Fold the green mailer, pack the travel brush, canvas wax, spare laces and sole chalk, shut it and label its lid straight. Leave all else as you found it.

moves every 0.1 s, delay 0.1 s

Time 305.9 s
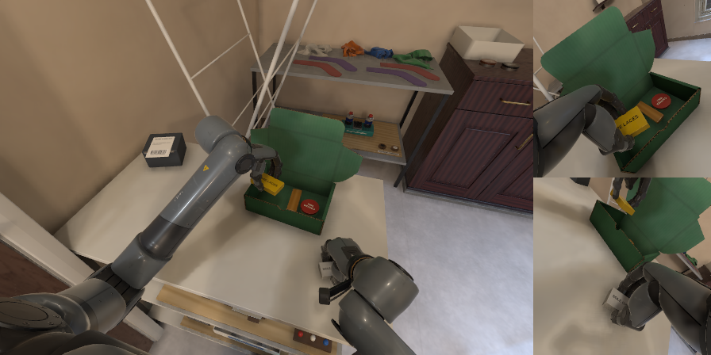C545 R541644316500600505493495600030t517523623i526569625m506569624r486543557e592618217 L503618370511599497444504417039t516482623i526426625m506426625r487458557e433614293 E517545

L510537515501490500500
L505545507501495500500t503481497r500499500
L501545501501498500500
L499537499
L500525499t502486497i500506499m500507498
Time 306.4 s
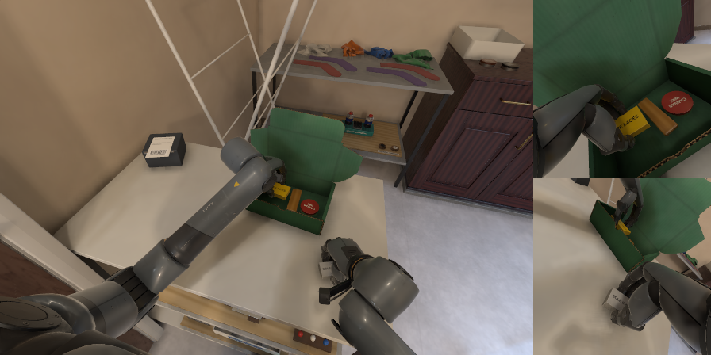C545 R541644316500600505493495600030t517523623i526569625m506569624r486543557e592618217 L506638375512599498455504411039t517482624i526426625m506426625r486457557e436618288 E517545

L500513499t500495500i500502500m500502500
Lt500501500i500499500m500499500
Lt499501500i500499500m500498500
Lt500502500i500498500m500498500
Lt500502500i500498500m500498500
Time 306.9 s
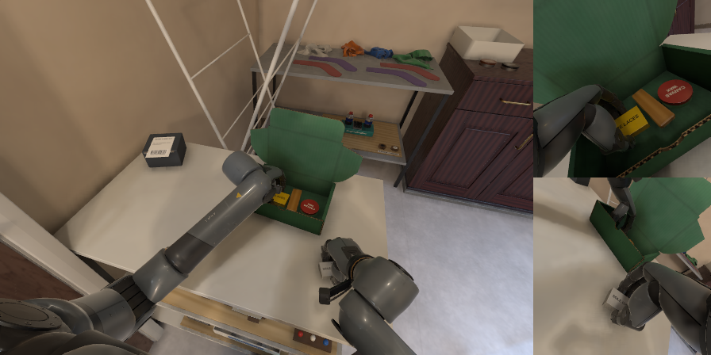C545 R541644316500600505493495600030t517523623i526569625m506569624r486543557e592618217 L506642375512599499455504411043t517484624i526423625m506424625r486457557e436619286 E517545

Lt500505500i500495500m500495500r500501501
Lr500501505
Lt500505500i500498500
Lr500501505
Rt501518496 Lr500501505
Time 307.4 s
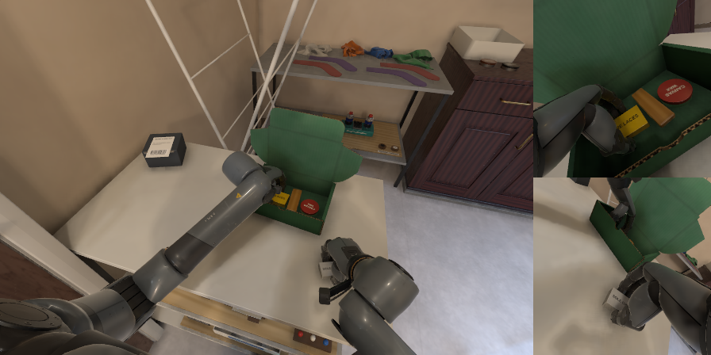C545 R541644316500600505493495600030t517523623i526569625m506569624r486543557e592618217 L506642375511599499455504411052t517488624i527419625m506419625r487458561e436619286 E517545

hold
Lr500501503
Lt499500499
hold
L500497500t500499500r500500501
L500479500t500499500
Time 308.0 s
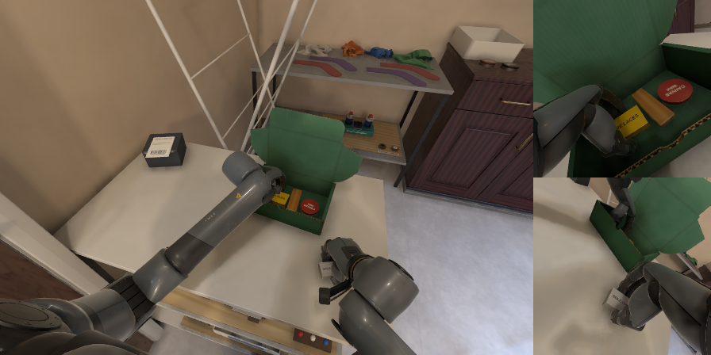C545 R541644316500600505493495600030t516523623i526569625m506569624r486543557e592618217 L506642375511599499455504411053t516489623i527419625m506419625r487460566e436619286 E517545

R500498501 L500459501
R501484506 L499450501t500499500
R501468512 L495450502501500500500t500502500i500497500m500497500
R498461517500501500500 L483456504504499500500t500508500i501491500m500492500
R494462522500503500500 L469464505506498500500t500513500i501486500m500487500
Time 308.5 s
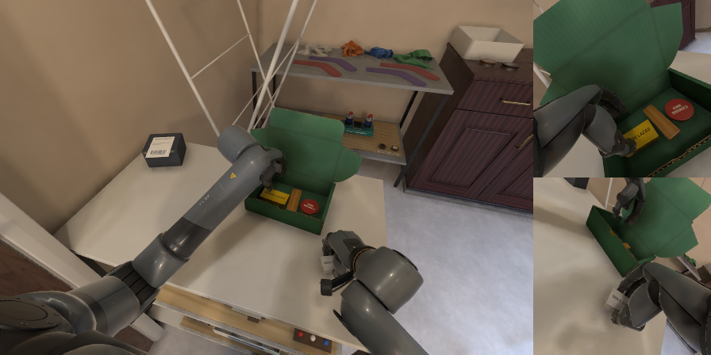C545 R541635320500600505493495600030t516523623i525569625m506569624r486543557e591618226 L504620376512599501456506411054t517489623i527418625m506417625r487460567e435614294 E517545

R485469529500505500500 L457473506508498500500t500513500i501487500m500487500
R477477535500508500500 L451480508510498499500m500492500
R472482538500510499500 L448483510511497499500
R471485539500510499500 L452484512511497499500t500502500i500499500m500498500
R472488540500510500500e474486547 L464484523512498498500t500506500i501494500m500493500
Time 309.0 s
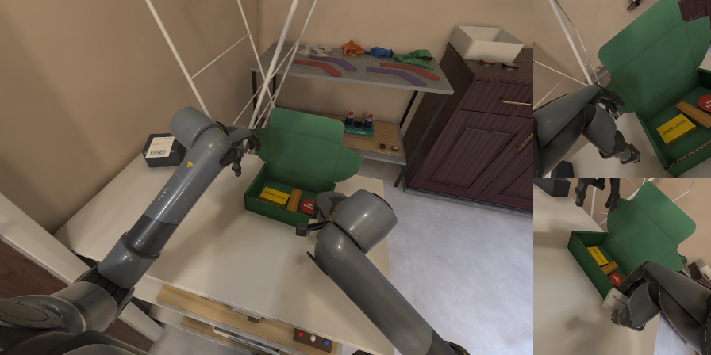C545 R531621337501600504506496600030t516523623i525569625m506569624r486543557e578617253 L480607381513597519460522411083t516503623i528403625m506404625r487460567e422614287 E517545

R473491541501510500500e485476548 L478484536512498497500t501509499i501491499m500490500
R474495542501510500500e494468548 L495487545511499497500
R475497543501510501500e495461547 L507489550510499497500i500497499
R475500543500509501500e491458543 L513490551510499496500
R476504542500508500500e486460537 L513490546509500496500
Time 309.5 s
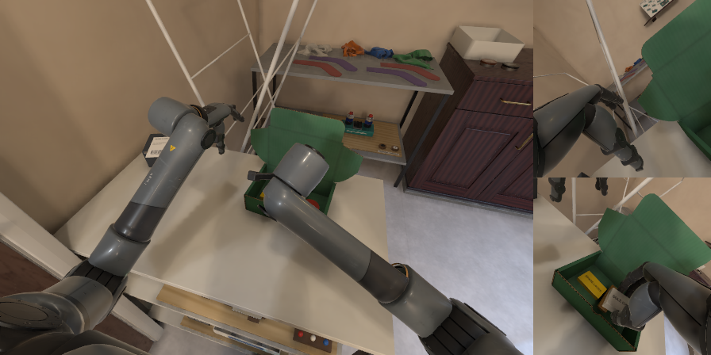C545 R516618360502600504525496597030t516523623i525569625m506569624r486543557e571599279 L474599403517591538464542417096t517512622i529395624m506394625r487460567e426610296 E517545

R481514535501507500500e481474524 L508494528506500498500t500501500
R486526527501506501500e479490510 L503498510503500499500
R493536514e486503500
R498538504e495510494
R501533500501500501500e499510493
